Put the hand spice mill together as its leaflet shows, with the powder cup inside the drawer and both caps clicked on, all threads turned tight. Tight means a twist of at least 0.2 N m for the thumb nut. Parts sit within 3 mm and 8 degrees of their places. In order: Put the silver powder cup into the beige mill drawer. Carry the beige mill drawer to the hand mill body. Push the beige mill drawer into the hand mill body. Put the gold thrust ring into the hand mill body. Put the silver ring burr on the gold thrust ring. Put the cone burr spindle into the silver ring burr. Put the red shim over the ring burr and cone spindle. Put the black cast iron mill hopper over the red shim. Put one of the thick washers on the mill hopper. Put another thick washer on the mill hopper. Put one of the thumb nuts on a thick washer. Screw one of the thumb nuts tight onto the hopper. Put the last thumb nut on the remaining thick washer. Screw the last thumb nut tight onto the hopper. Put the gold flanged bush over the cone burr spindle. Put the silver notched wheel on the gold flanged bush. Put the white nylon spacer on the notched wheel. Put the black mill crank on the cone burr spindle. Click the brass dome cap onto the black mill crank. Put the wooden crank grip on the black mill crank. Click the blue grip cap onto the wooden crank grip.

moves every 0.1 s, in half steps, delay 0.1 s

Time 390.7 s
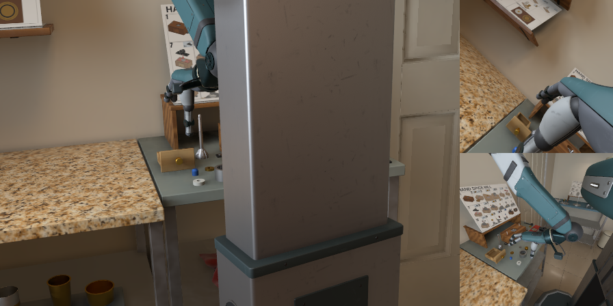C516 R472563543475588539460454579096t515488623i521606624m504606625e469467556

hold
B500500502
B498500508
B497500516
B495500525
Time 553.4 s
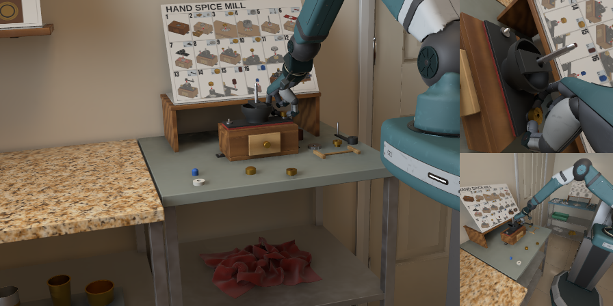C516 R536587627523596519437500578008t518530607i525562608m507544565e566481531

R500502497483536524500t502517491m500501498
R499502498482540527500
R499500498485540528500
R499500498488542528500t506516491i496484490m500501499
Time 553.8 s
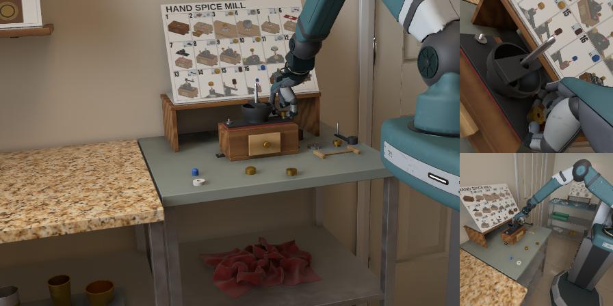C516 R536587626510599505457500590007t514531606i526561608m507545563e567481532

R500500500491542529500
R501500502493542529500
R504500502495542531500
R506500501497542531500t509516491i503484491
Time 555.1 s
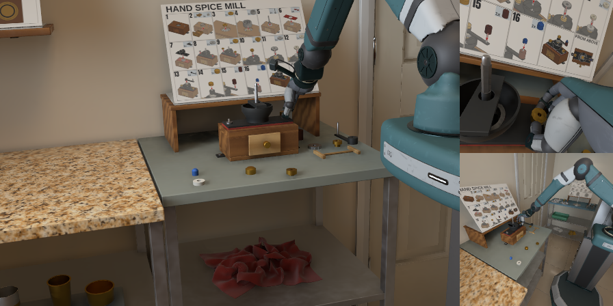C516 R533587626463593507518500598008t513532605i518564608m506545563e568480531

hold
hold
Rt502512495i500484491
hold
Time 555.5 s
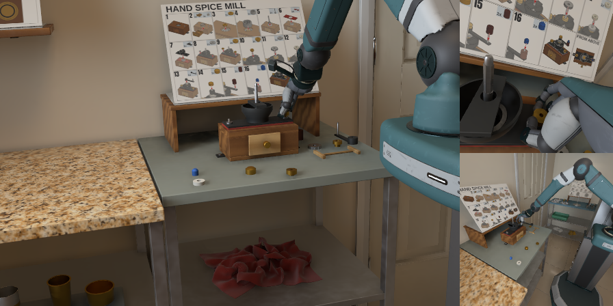C516 R533588626463593507518500598005t522534605i522562607m506545563e568480531

R503498498
Ri502486492
R508498497t500505498i501493497
R510498498498502501500t500499500i501500500
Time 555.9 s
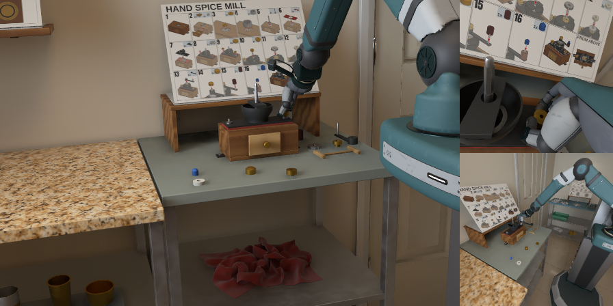C516 R532587626463593507518499598005t522533606i518562607m506545563e568480531

R512498499t500498500i500502500
Rt500496500i500504499
Rt497495499i499506499m500499504
R504500499500500500500t496493500m500499506
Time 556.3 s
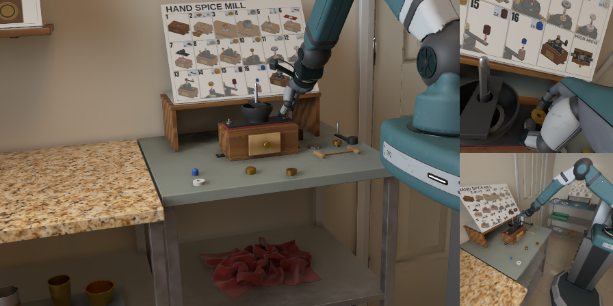C516 R534587626463593507519500598013t522528606i518567607m506545563e569480531

Rt495494500m500500506
Rt496497500m500500506
Rt498501500m500499505
Rm500499504
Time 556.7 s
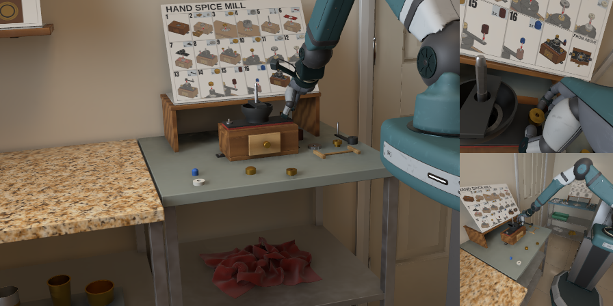C516 R534587626463593507519500598019t517523606i517570607m506544571e569480531

R500500500499486488500
R498498501497468471500m500500502
R498498501498456462500
R498498501500452461500
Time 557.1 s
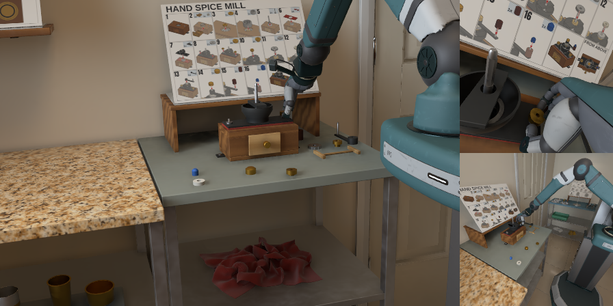C516 R535587626478598500500500600017t517525606i517570607m506544574e568480532

R497500500502450462500
R497500500506450464500
R497498500512450465500
R497498500515450465500
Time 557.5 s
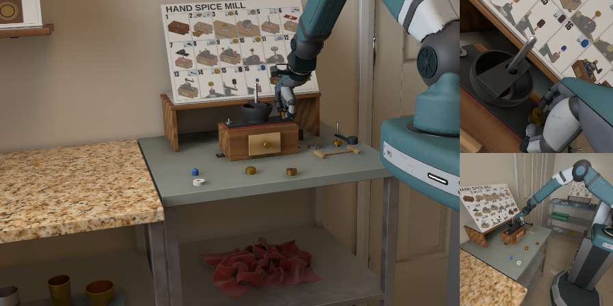C516 R535587626505600502464500593017t517525606i517570607m506544575e567481532

R497498500519450467500
R499500498520452469500
R499500498516466477500
hold
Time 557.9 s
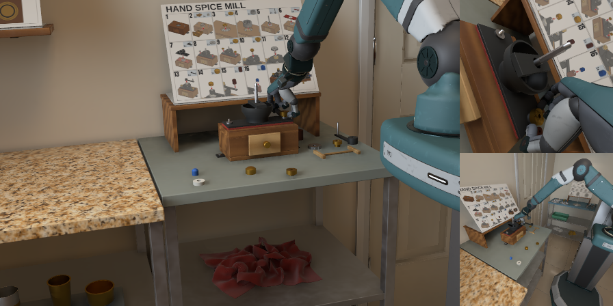C516 R536587627522596518437500578017t517525606i517570607m506544575e566481531

R500500500
R500500500500500500500
R500500500
hold
Rt501502500i500498500
Rt501504500i500496501
Ri500496501
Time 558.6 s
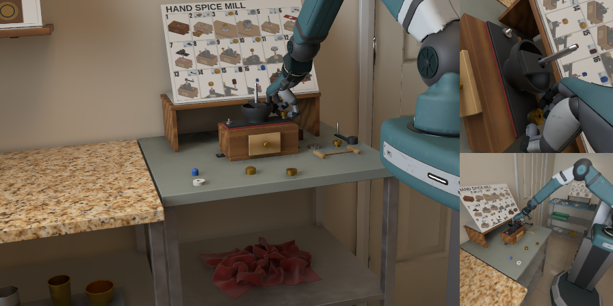C516 R536587627524595520435500576015t517526606i517569607m506544575e566481531

Rt500503500i500495500
Rt499498500i500497500
Rt500503498i501495497m500500499
Rt501510495i502490494m500500497
Rt502517492i503485491
Rt502516493m500500497
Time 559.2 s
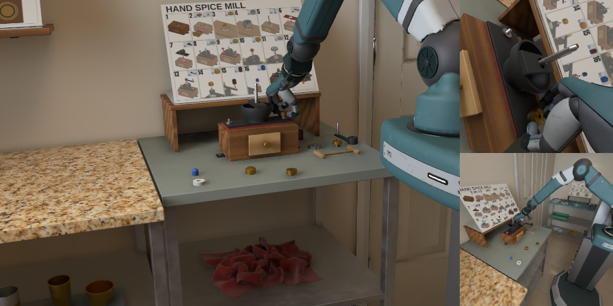C516 R536587627524595520435500576010t517529605i518564607m507544573e566481531

Rt502516494i503484493m500500497
Rm500500497
Rt502516493m500500497
Rm500500497
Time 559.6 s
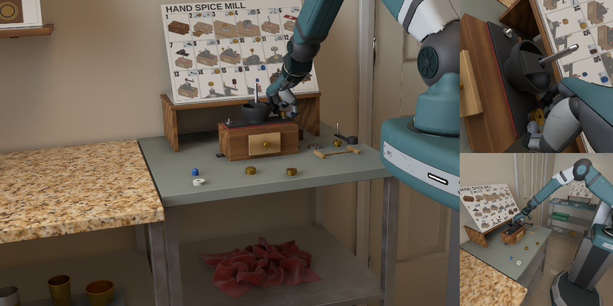C516 R536587627524595520435500576009t517529606i518563607m507544569e566481531

hold
Rm500500497
hold
R503498500m500500497
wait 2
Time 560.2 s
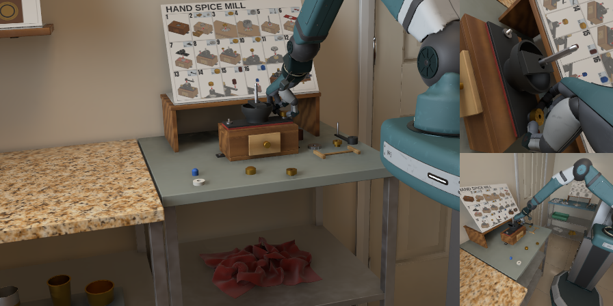C516 R536587627524595520435500576009t517530606i518563607m507544564e566481531

R503498500492514510500m500501499
R503500500487530519500
R504500502484536523500
R504498502486538525500
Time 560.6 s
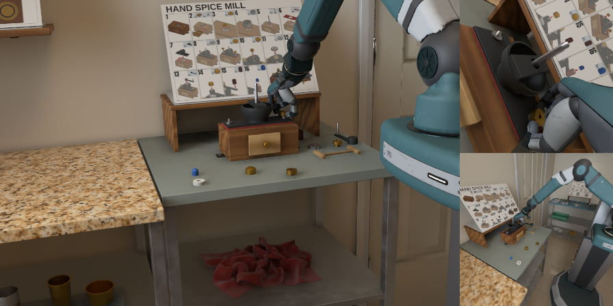C516 R535587626518598512445500584009t517530606i518563607m507545563e566481531

R507498503487538524500
R507500503488538525500
R506500501491538526500
R504500499494538526500
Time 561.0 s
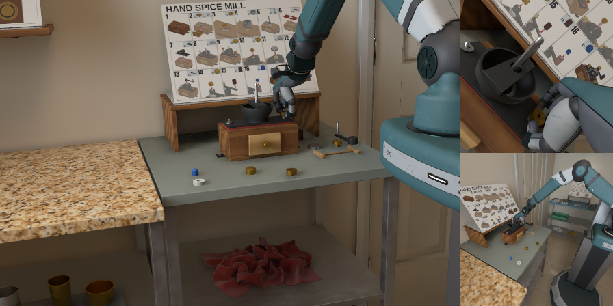C516 R535587626499600500472500596009t517530606i518563607m507545563e567482532

R503500500494536526500
R503498500496534525500
R503498500497522517500t505516492
R503500500500510507500
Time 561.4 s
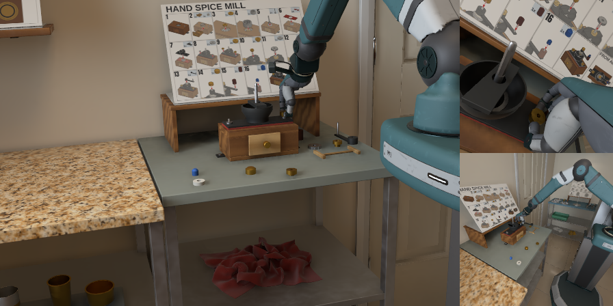C516 R535587626484599499493500600008t514530606i518562607m507545563e568481532

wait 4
Rt504508497i501492497
Rt500499500i500499500
Rt500498500i500502500
Rt500496500i500504500
R503500500t501494499i499506499m500499503
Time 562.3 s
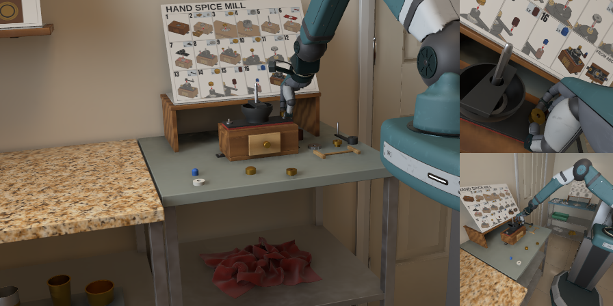C516 R535587626482598499495500600011t514529606i518565608m507545563e568481532

Rt502494500i499506500m500499506
Rt502497500i499503500
Rm500500506
Rt501501500m500500506
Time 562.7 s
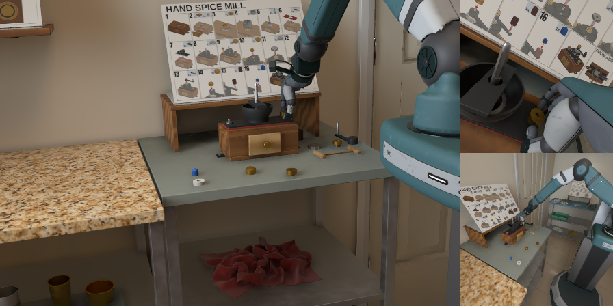C516 R535587626482598499495500600019t516523606i517570608m507544568e568481532

Rt501501500
hold
hold
R500500500501488492500t501501500i500499500
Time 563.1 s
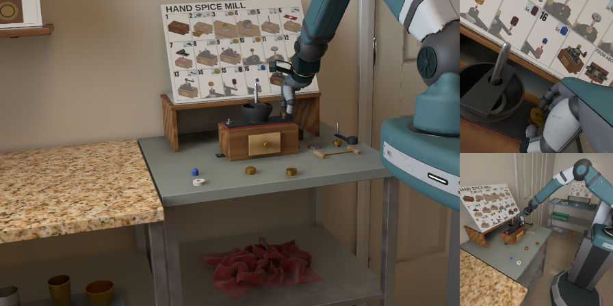C516 R535587626482598499495500600018t516524606i517570608m507543573e568481532

R500500500502478482500t500504499i500496499m500500499
R498500501502472479500t500501500i500498500m500500501
R497498500503474480500i500500501
R499498498502484489500i500501501
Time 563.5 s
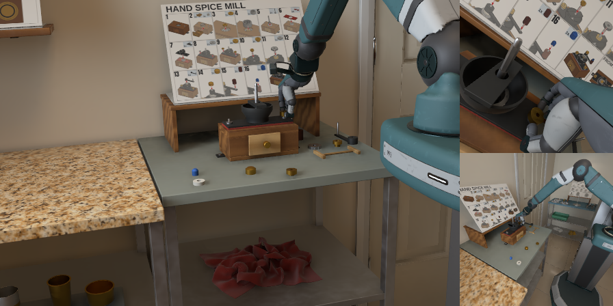C516 R535587626494600499480500598015t517526606i517568607m507543574e568481532

Ri500501500
hold
R500500500500500500500
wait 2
Rt501505500i501495500
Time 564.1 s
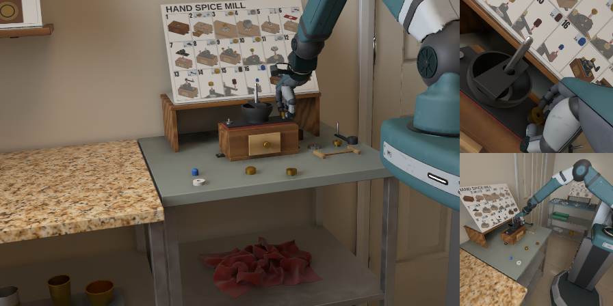C516 R535587626497600499475500597016t517525606i517569608m507544574e568481532

hold
Ri500495500
Rt500499500i499500500
Rt500503498i501494497m500500498
Rt501510495i503488494m500500497
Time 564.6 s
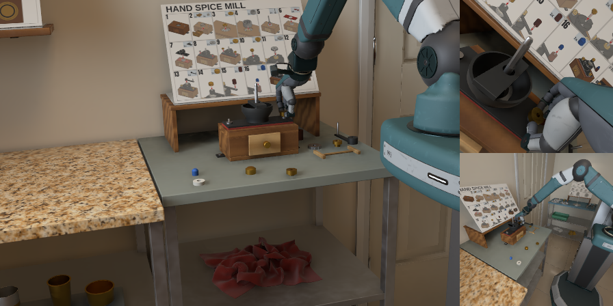C516 R535587626497600499475500597011t517528606i518565608m507544574e568481532

R500500500t501516493i503484491m500500497
Rm500500497
Rt502516493i503484492m500500497
Rm500500497
Rm500500497
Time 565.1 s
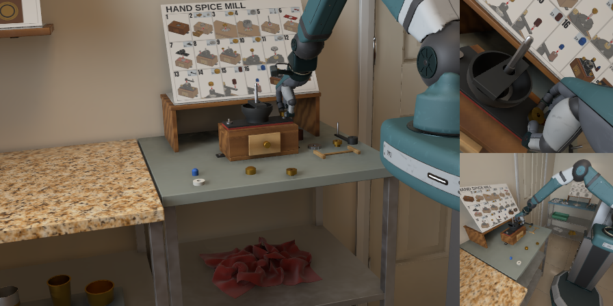C516 R535587626497600499475500597008t517530606i518563607m507544570e568481532

Rm500500497
hold
R497500500499506506500m500500497
R497500500497522517500
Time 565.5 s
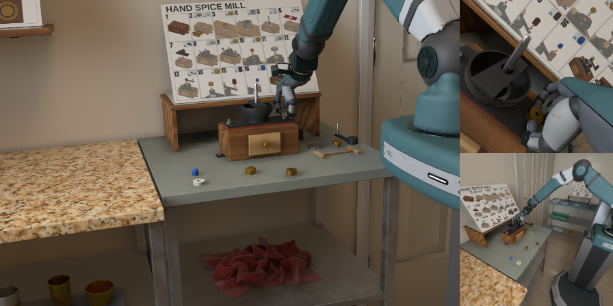C516 R536587626497600499476500597008t519531606i523563607m507544566e568481532

R497500500497532524500
R497500500498536528500m500501498
R497500500499536530500
R498500501502536530500
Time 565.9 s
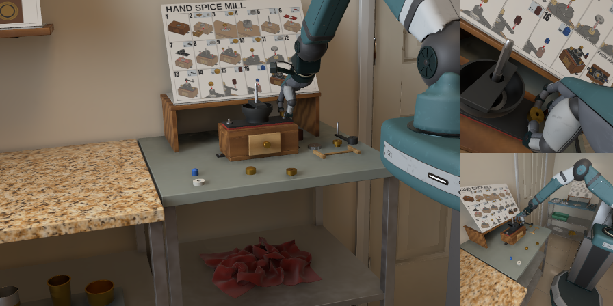C516 R535587626479598500499500600007t516531605i523563608m507544563e568480532

R500498500503528525500
Rt506514494i498483490
R500498503500504503500
hold
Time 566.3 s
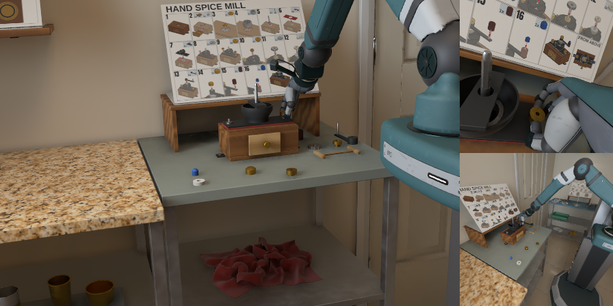C516 R534587626467594505514500599007t513532605i519564608m507545563e569480531

Rt509514493i503483490
Rt506507497i502491496
Rt501500500i500499500
Rt500498500i500502500
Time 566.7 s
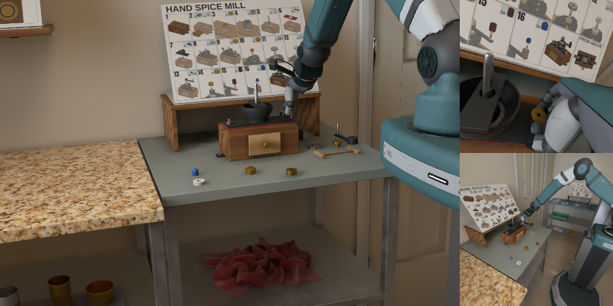C516 R534587626467594505514500599008t512532605i518564609m507545563e569480531

Rt500496500i499503499
Rt502493500i499506499m500499503
Rt504492501i499505499m500499506
Rt504495501i499503499
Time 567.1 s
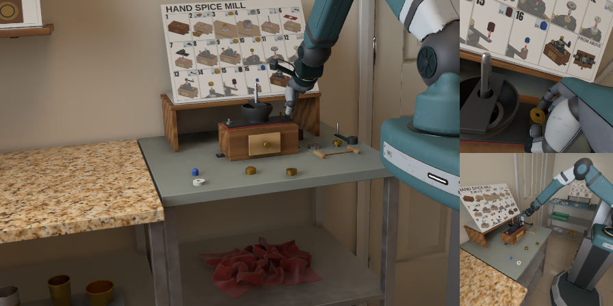C516 R534587626466594505515500599017t513525605i517570608m507544566e569480531

R509486499500502500500t503497501i500502500m500500506
R521464495500504500500i500501500m500500506
R524462476500500497500
R518484446500490490500
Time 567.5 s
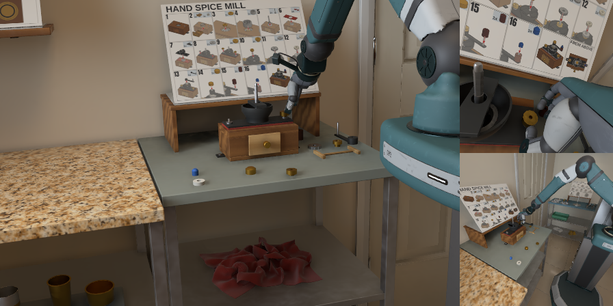C516 R538582624467594505516500599021t516522606i517572608m507543573e571475528

R506510425501482487500
R496524417500478486500
R490528416500476486500
R489528418501476484500
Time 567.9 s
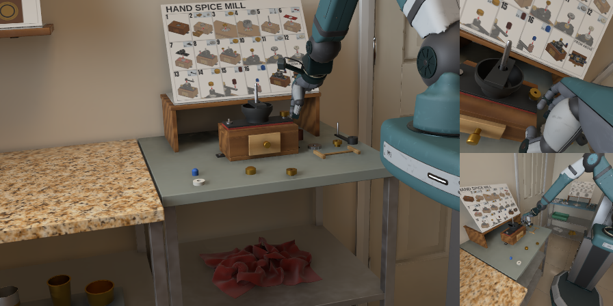C516 R538586608476597502501498600021t516522606i517572608m507544574e570469522

R487530419501474484500
R487530419500474486500
R487530419500474486500
R487532419500474486500
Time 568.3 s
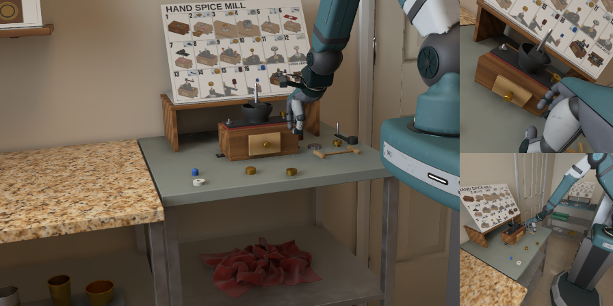C516 R537591593485599500484497599021t516522606i517572608m507544574e569467519

R488536420500474486500
R489536425501474487500
R488532435502476489500
R491524452501482492500
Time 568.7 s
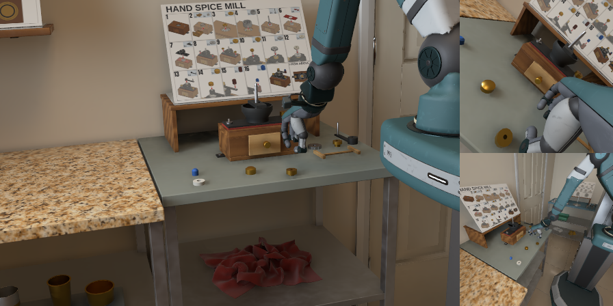C516 R535599575497600500464499593021t516522606i517572608m507544574e565466517

R493516466500488493500
R494512475499490496500
R496508483500494497500
hold
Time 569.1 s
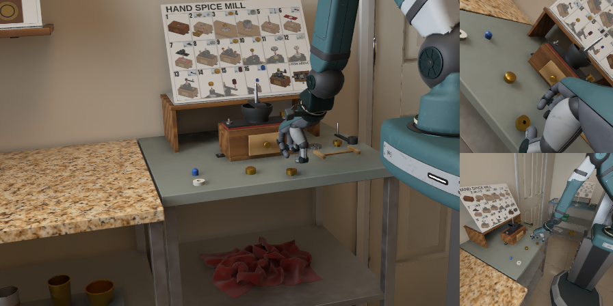C516 R534602569500600500457500590021t516522606i517572608m507544574e563467517

hold
R499500498
hold
R500510500
R500530500
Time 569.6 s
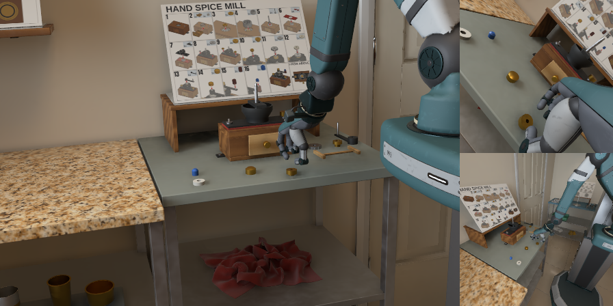C516 R534603569500600500457500590021t516522606i517572608m507544574e563467517

R500538500
R500534500
R500520500
R500508500
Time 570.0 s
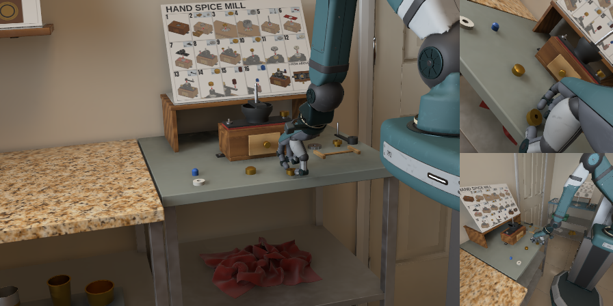C516 R534609569500600500457500590021t516522606i517572608m507544574e561472522

hold
hold
Rt501505500i500495500
hold
Ri501495500
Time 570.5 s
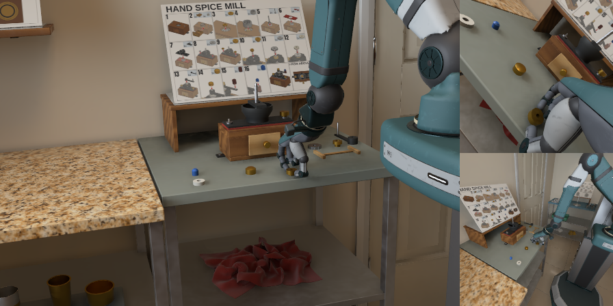C516 R534610569500600500457500590016t517525606i517568608m507544574e561472522

Ri501495500
Rt500501500i500495500
Rt500502500i500495500
Rt500499500i500499500
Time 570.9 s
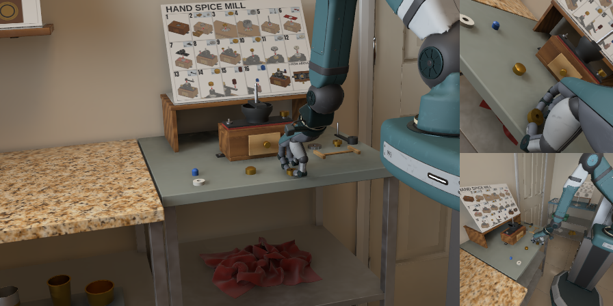C516 R534610569500600500457500590012t517527607i518564608m507544574e561472522

Rt500501499i500498498m500500499
Rt501504498i501496497m500500497
Ri501495497
Rt500505498i501494498m500500497
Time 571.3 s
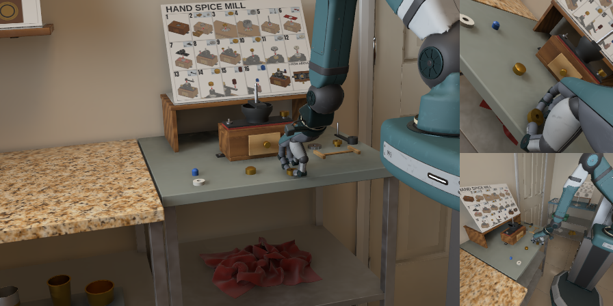C516 R534610569500600500457500590010t518528606i518563607m507544571e561472522

Rm500500497
Rm500500497
Rm500500497
hold
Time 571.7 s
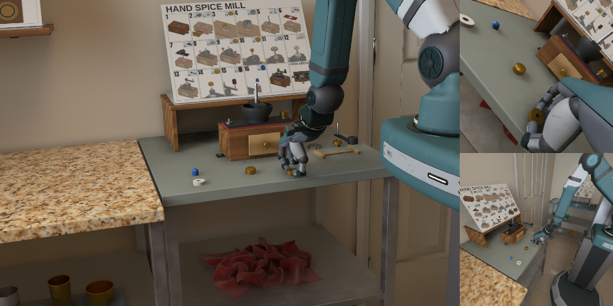C516 R534610569500600500457500590009t518529606i518563608m507544568e561472522

R500496503m500500497
R491478511
R481456525500498500500
R467438543m500501498
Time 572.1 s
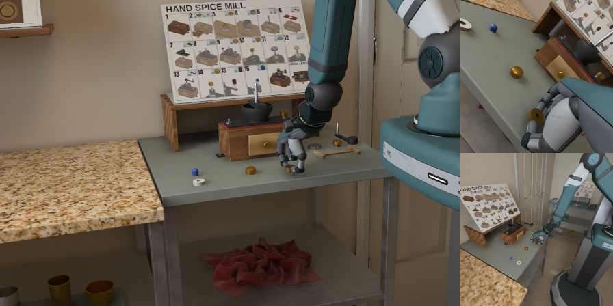C516 R532605572500600500456500590009t518529606i518564608m507544565e561470519

R455432558500496500500
R447432567500496500500
R445434571500496500500
R443438572500496500500
